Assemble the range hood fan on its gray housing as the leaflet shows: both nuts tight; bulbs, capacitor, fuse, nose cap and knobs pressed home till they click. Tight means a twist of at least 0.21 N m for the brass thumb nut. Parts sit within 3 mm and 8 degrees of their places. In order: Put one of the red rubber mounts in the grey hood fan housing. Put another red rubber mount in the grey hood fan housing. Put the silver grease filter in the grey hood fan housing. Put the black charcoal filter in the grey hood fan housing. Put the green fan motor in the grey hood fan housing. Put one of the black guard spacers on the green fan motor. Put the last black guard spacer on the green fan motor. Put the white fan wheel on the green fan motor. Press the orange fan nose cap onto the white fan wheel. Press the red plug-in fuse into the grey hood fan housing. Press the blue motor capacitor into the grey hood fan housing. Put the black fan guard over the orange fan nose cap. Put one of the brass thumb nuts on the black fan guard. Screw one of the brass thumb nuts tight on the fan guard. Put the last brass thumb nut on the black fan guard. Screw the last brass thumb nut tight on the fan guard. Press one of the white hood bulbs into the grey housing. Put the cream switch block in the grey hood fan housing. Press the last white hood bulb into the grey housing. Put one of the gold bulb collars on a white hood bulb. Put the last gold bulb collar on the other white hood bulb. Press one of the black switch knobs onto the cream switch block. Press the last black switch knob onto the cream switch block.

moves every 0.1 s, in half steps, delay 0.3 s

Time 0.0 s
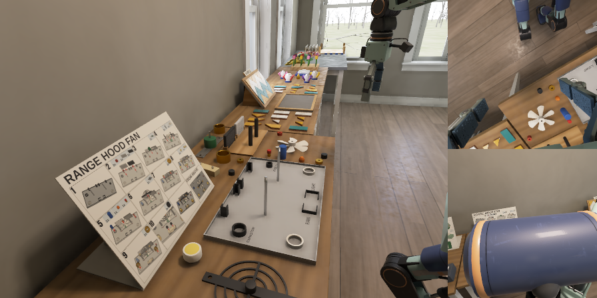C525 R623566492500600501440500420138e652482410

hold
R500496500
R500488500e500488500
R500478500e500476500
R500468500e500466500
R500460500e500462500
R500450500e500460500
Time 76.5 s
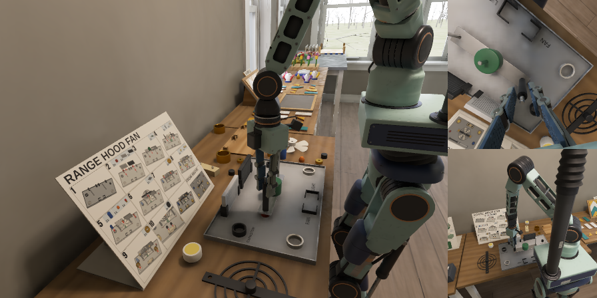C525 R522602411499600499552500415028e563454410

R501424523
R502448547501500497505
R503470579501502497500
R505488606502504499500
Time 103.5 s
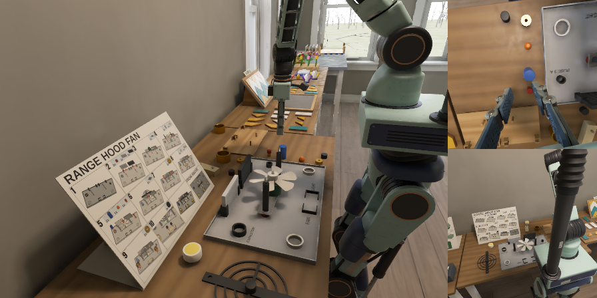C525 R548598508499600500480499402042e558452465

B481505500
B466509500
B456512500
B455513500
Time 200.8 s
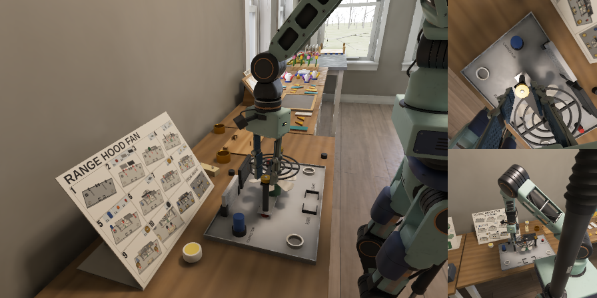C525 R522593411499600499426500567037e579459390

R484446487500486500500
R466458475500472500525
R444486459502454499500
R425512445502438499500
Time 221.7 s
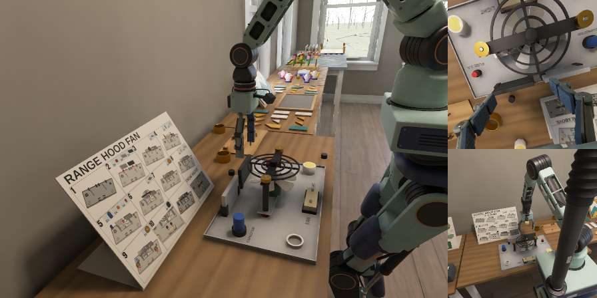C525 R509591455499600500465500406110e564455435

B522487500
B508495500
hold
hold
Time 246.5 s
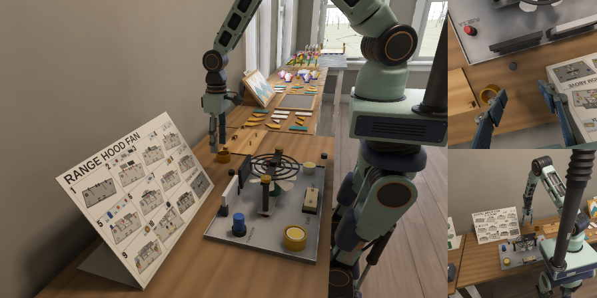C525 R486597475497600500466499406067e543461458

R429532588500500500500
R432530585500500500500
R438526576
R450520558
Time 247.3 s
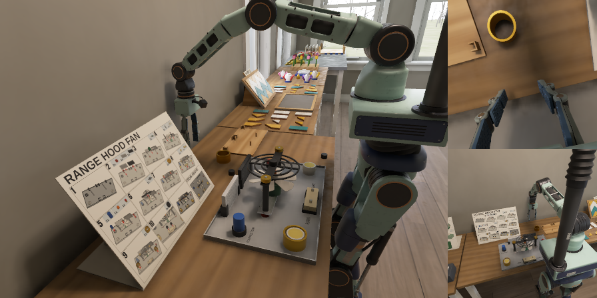C525 R457610512500600500466500406067e527496481

R499500498
hold
hold
B496500500
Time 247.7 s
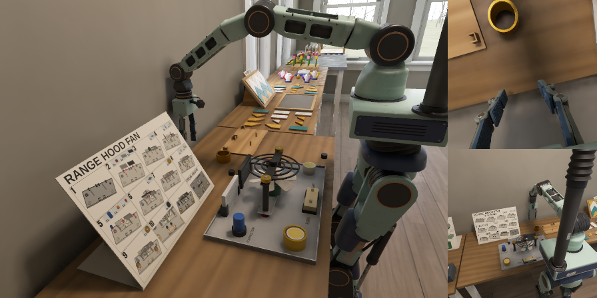C525 R455610514499600500466500406067e527500482

B485500500
B470499500
B455499500
B447499500
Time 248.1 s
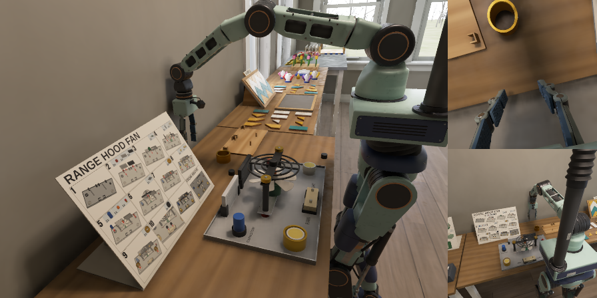C525 R457611514499600500466500406067e529500481

B445499500
B448499500
B458499500
B471499500
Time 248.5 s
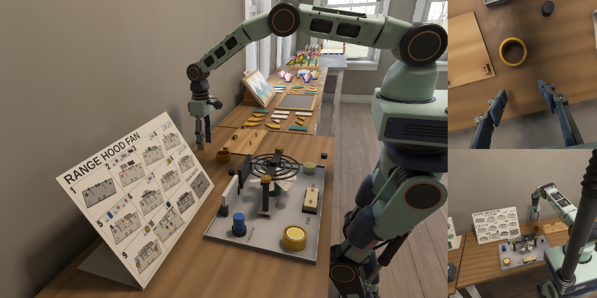C525 R475610507499600500466500406067e543500476

B487499500
hold
hold
hold
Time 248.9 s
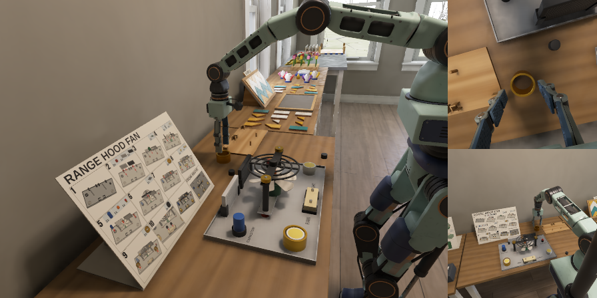C525 R491610502499600500466500406067e561499470

hold
hold
hold
R499504498500500500506
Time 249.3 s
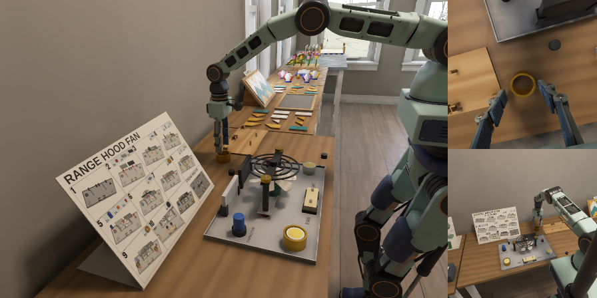C525 R490610502499600500466500406067e561500470

R498508496
R498508496
hold
hold
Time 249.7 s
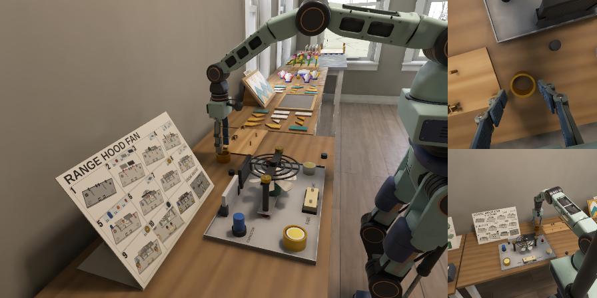C525 R490611502499600500466500406073e561500469

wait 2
R503512501499500498500
R503524501
R500534500
R500534500
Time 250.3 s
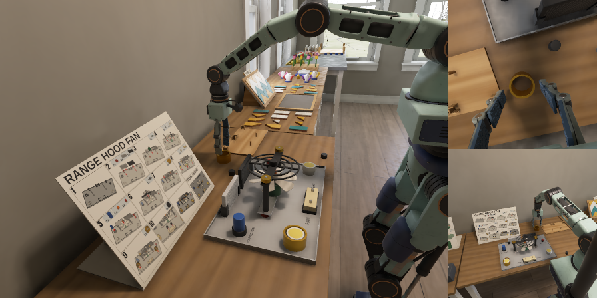C525 R490612501499600500466500406073e561500469

R500528500
R500520500
R500510500
hold
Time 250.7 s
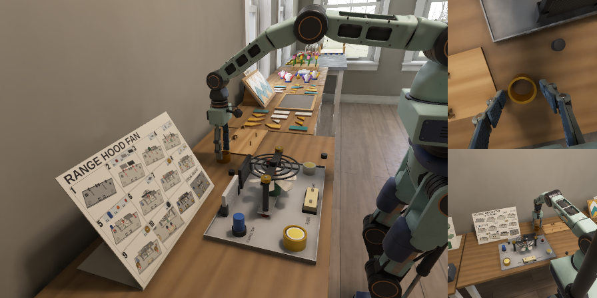C525 R490618501500600500466500406073e560506470

hold
R500498500500500500472
hold
R500500500
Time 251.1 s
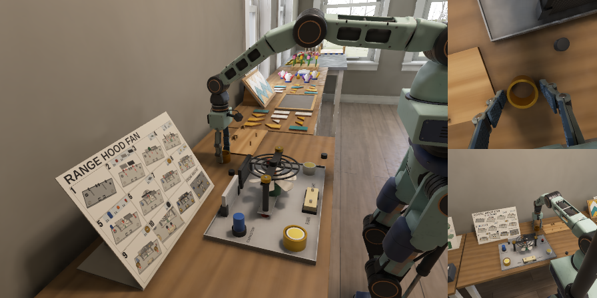C525 R490621501500600500466500406074e560508470

hold
hold
hold
hold
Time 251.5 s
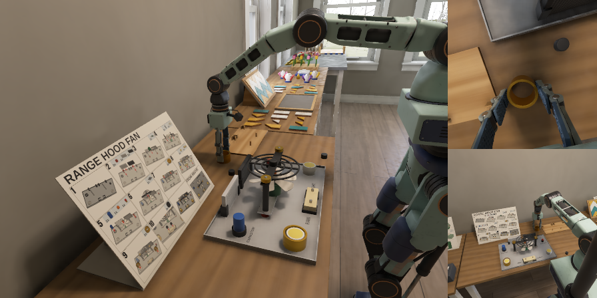C525 R490620501500600500466500406056e560507470

hold
hold
hold
R498502501
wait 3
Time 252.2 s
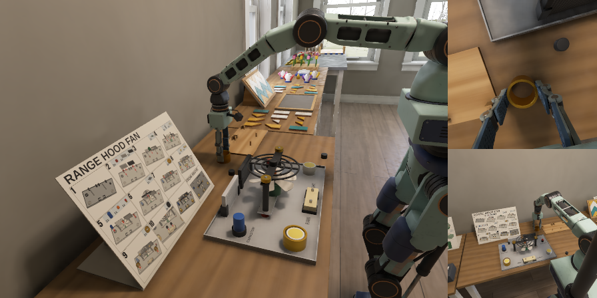C525 R490620501500600500466500406056e560507470

R504478498
R511452495
R535430485
R560424473
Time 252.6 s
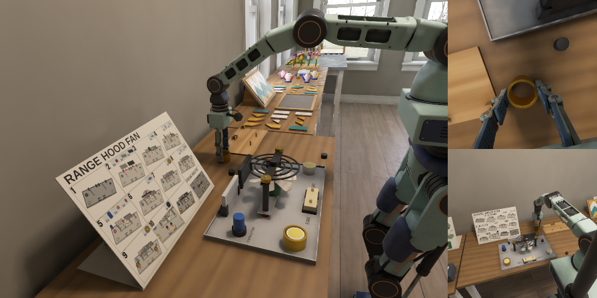C525 R490620501500600500466500406056e560508470

R580428462
R593436459
R601452457
R604466454
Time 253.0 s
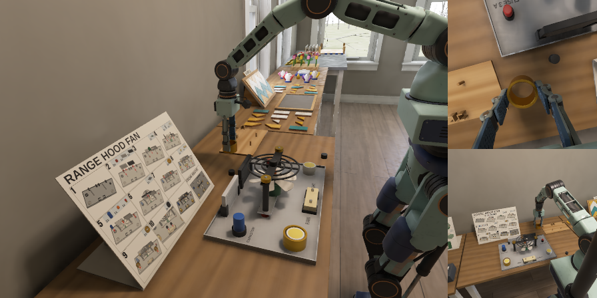C525 R500606497499600500466500406056e564489467

R608486453
R610502452
R612510451
R608512453
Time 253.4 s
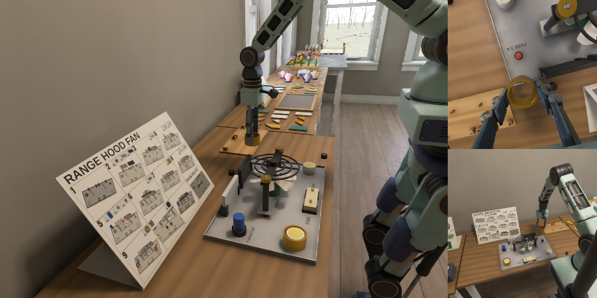C525 R522596488499600500466500406056e576466461

R612514451
R608516453
R599524456
R582532463
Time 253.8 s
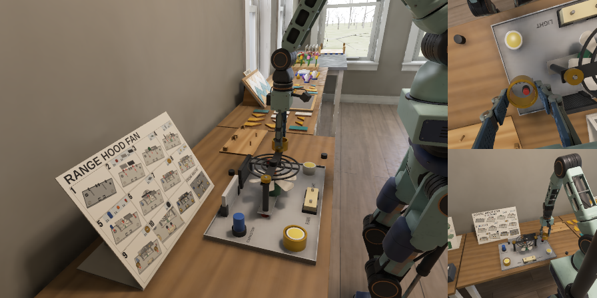C525 R546599478499600500466500406056e585454457

R551536477
R526534489
R507520497
hold
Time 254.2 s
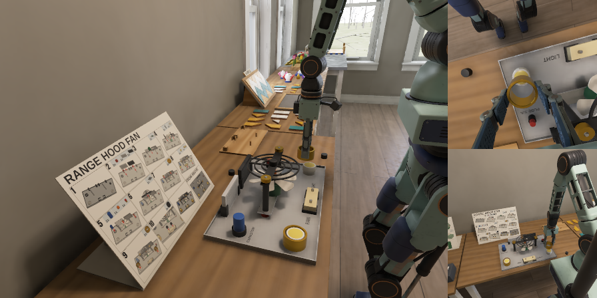C525 R566606469499600500466500406056e589452458

R502500499
hold
hold
R500504500
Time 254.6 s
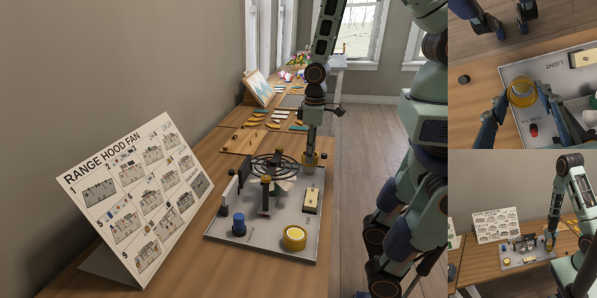C525 R567608468500600500466500406056e587453459

R500508500
R500512500
R500510500
R500510500
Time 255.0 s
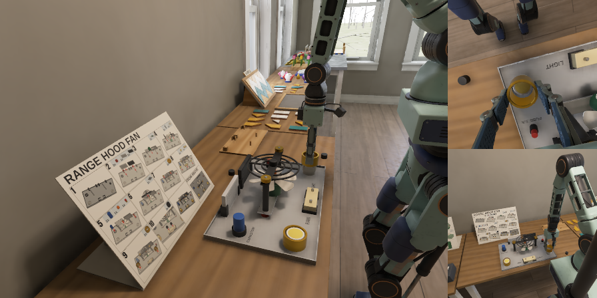C525 R568609468500600500466500406056e586454460

R500510500
R500510500
R500508500
R500508500
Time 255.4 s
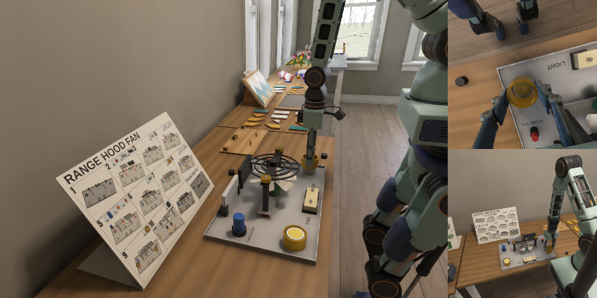C525 R568612468500600500466500406056e585456460

R500510500
R500510500
R500510500
R500510500
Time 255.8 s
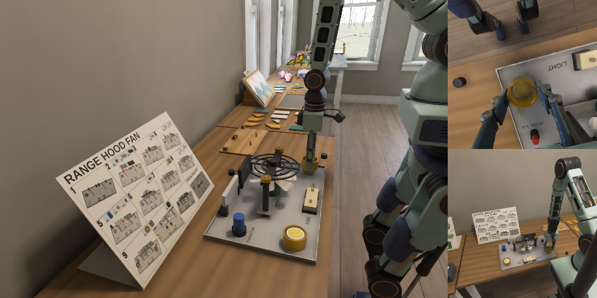C525 R568614468500600500466500406056e583457461

R500510500
R500510500
R500510500
R500510500
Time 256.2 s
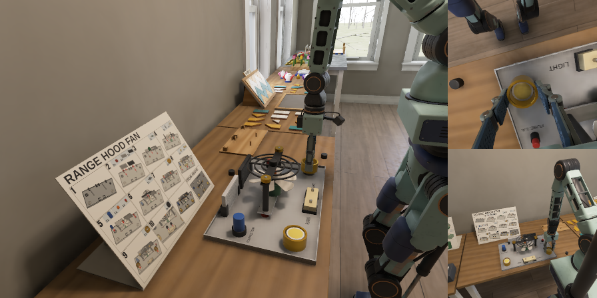C525 R567616468500600500466500406056e581459462

R500508500
R502506499
hold
hold
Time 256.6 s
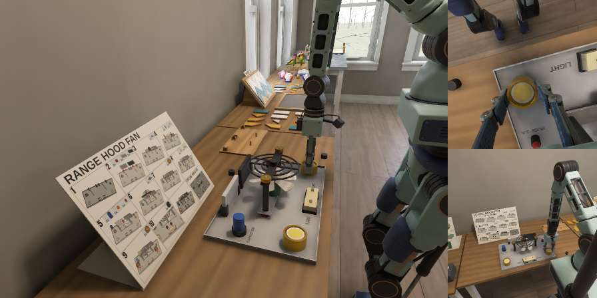C525 R567618468500600500466500406056e580461463

hold
R498500501500500500512
R500500500
hold
hold
